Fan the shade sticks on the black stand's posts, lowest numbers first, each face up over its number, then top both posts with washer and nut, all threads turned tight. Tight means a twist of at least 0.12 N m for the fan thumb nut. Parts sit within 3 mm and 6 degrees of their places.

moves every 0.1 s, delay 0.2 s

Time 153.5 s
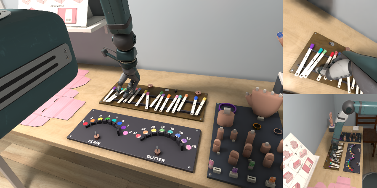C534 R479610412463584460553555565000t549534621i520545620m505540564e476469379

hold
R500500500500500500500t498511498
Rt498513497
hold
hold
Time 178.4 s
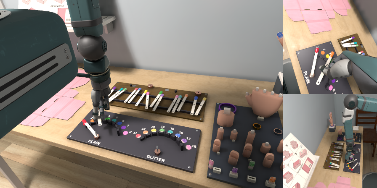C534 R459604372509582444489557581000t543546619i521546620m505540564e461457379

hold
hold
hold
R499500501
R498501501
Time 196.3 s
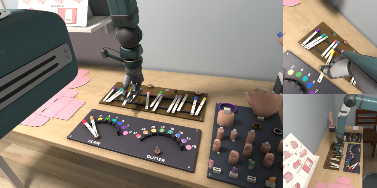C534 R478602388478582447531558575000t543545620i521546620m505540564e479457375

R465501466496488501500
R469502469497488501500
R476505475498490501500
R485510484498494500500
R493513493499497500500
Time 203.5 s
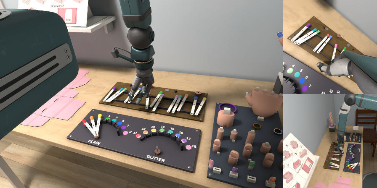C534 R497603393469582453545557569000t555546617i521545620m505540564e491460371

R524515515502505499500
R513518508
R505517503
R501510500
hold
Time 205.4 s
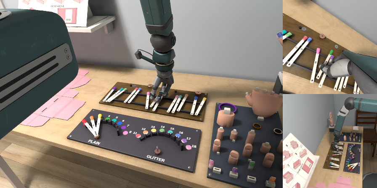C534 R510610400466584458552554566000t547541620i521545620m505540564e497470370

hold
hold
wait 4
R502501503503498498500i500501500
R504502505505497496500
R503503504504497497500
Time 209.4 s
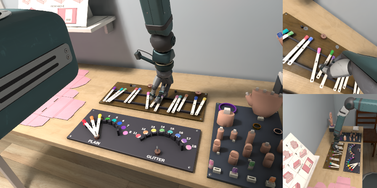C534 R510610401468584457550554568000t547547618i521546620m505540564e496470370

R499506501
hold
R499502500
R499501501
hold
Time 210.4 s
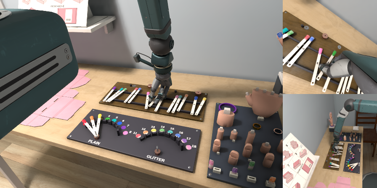C534 R509613401467584457550554568000t547547618i521546620m505540564e496473371

hold
Rt500499500
Rt500499500
hold
Rt498500500
Rt497501501
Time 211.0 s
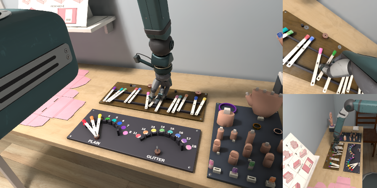C534 R509614401467584457550554568000t547547618i521546620m505540564e496473371

hold
Rt497501500i500499500
Rt497499501
hold
hold
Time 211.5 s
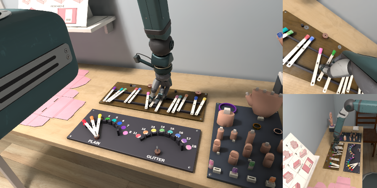C534 R509614401467584457550554568000t544547619i521545620m505540564e496473371

hold
Ri500501500
hold
hold
R500498500
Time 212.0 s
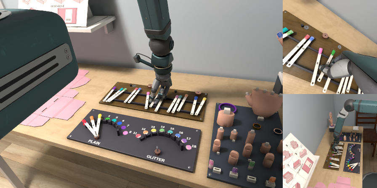C534 R509614401467584457550554568000t544546620i520545620m505540564e496473371

R500496500
R500495500
R500494500
R500493500
R500493499
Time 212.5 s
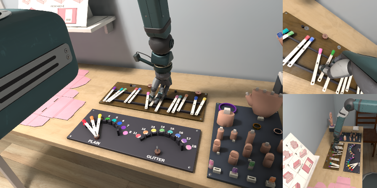C534 R509612402468584457550554568000t543546619i520546620m505540564e496472371

hold
hold
hold
R498488499
R493478495
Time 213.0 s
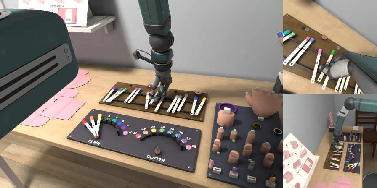C534 R509610401467584457550554568000t543546619i520546620m505540564e496470371

R479479485499499501500
R465488475498498501500
R457495470498497501500
R454499468498496501500
R454500468497496501500
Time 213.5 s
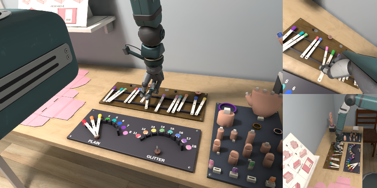C534 R496602392468583455548555569000t543546619i520546620m505540564e490458371

R454500467497495502500
R455500469497494501500
R456501469498493501500
R460502472498493501500
R466504476498493501500
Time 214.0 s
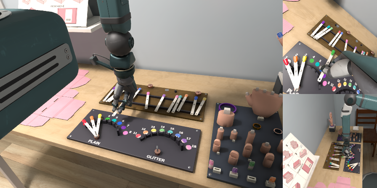C534 R470603374472581449539559571000t543546619i520546620m505540564e478455375

R478509485
R489513492499498500500
R496509497500499500500
R499504499
hold
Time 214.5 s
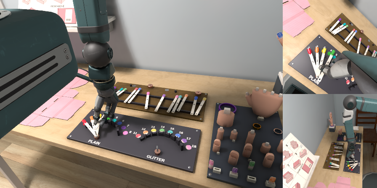C534 R462607368474580446534560572000t543546619i520546620m505540564e470459379

hold
R499500501500499500500
R498501501
R498502501500499500500
R499503500
R501504499
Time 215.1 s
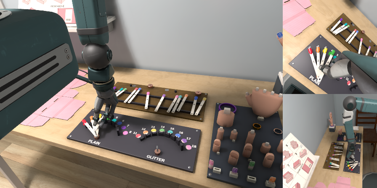C534 R462607368475580445533560573000t543546619i520546620m505540564e470460379

R501504499
R500503500
hold
R500501500
R500502500
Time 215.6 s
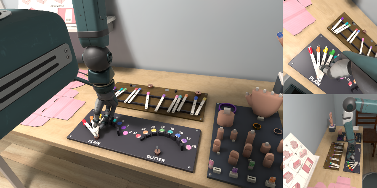C534 R462609368475580445533560573000t543546619i520546620m505540564e470461379

hold
hold
hold
R501501500
hold
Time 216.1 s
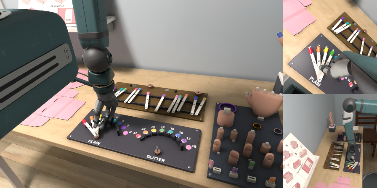C534 R462609368475580445533560573000t543546620i520546620m505540564e470462380

R500501500
hold
hold
hold
R500501499
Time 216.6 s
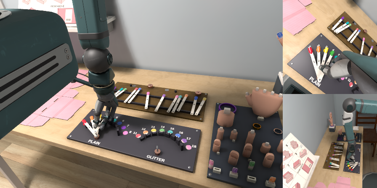C534 R462610368475580445533560573000t543546620i520546620m505540564e470462380

R501502499
R501502500500501500500
hold
R501500500
hold
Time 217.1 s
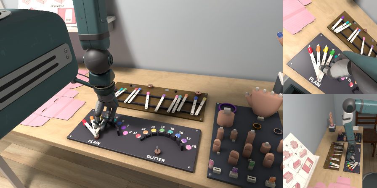C534 R462610368475580446534560573000t544545620i520546620m505540564e470463380

hold
Ri500499500
Rt500499500
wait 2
R500500500
Rt501500500i500501500
hold
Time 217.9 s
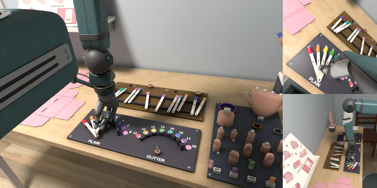C534 R462610368475580446534560573000t544544619i520545620m505540564e470463380

hold
hold
Rt501500500
hold
hold
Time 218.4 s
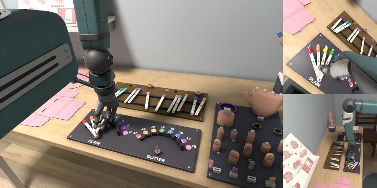C534 R462610368475580446534560573000t545544619i520546620m505540564e470463380

hold
R501500500t509500497
R502500500500501500500
hold
hold
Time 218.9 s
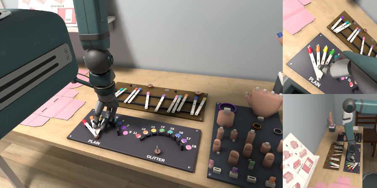C534 R462610368475580446534560573000t551544618i520546620m505540564e471463380

hold
hold
hold
R500489502
R501479506500501500500
R502479521500504500500
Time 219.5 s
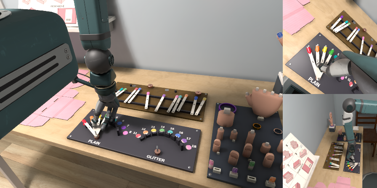C534 R463609369474580446534560572000t555544616i520546620m505540564e471462379

R504486537501507500500
R505493548502508500500
R506497551502509500500
R505500551502509500500
R505500551502510500500
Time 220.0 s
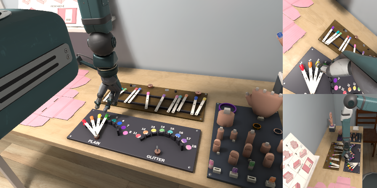C534 R464602387469581451542558569000t555544616i520546620m505540564e469456378

R505500551502510500500
R505502548502509500500
R504508539502507500500
R503515529502506500500
R502518516
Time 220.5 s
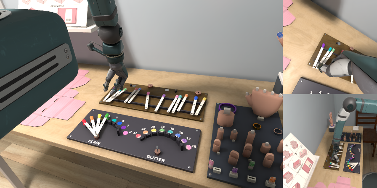C534 R467604412461582458553557563000t555544616i520546620m505540564e468463380

R501517505
R501510500
hold
R500500500
hold
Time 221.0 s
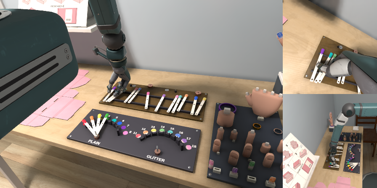C534 R467610416460583461555556562000t555544616i520546620m505540564e468470381

Rt492495505
Rt493489505
hold
hold
hold
hold
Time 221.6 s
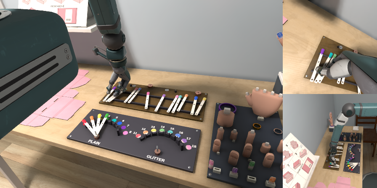C534 R467610416460583461555556562000t548534621i520546620m505540564e468470381

hold
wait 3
R504501505504499499500
R506502508508499498500
R505503506
R502504502503500499500
